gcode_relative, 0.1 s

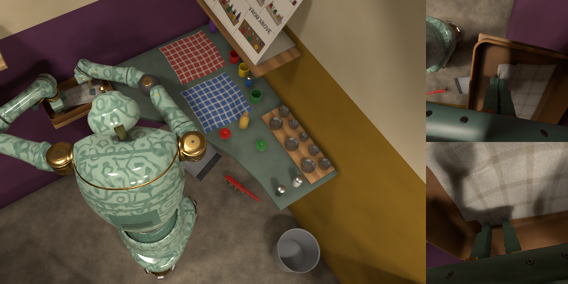R 597 204 21, 40 17 -90, -40 92 -1, 20. L 437 320 40, 6 3 -100, 91 40 6, 2. Base. Camera -414 -213 1451, 40 -8 -91, -12 -99 3

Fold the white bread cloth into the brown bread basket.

T1 G91 G1 X0.0 Y0.0 Z0.0 A0.0 B0.0 C0.0 S14.8
T2 G91 G1 X0.0 Y0.0 Z0.0 A0.0 B0.0 C0.0 S1.5
